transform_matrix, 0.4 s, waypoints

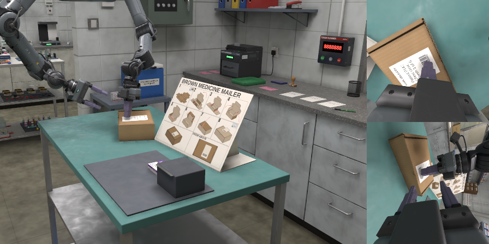R 135 -162 163, 79 41 -45, 40 21 89, 60. L 232 -107 92, -4 -20 -98, -99 17 1, 0. Base. Camera 957 -1585 560, -28 91 -29, 95 30 1
right matrix: -0.457 0.404 0.792 0.135 0.889 0.206 0.408 -0.162 0.001 0.891 -0.453 0.163; gripper: 0.060
left matrix: -0.163 -0.986 -0.042 0.232 -0.966 0.168 -0.199 -0.107 0.203 0.009 -0.979 0.092; gripper: 0.000
base: 0.000 0.000 0.000

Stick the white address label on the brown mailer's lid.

right matrix: -0.456 0.402 0.794 0.134 0.890 0.208 0.406 -0.162 -0.002 0.892 -0.453 0.163
left matrix: -0.165 -0.985 -0.044 0.232 -0.965 0.170 -0.200 -0.107 0.204 0.009 -0.979 0.082
base: 0.000 0.001 -0.001
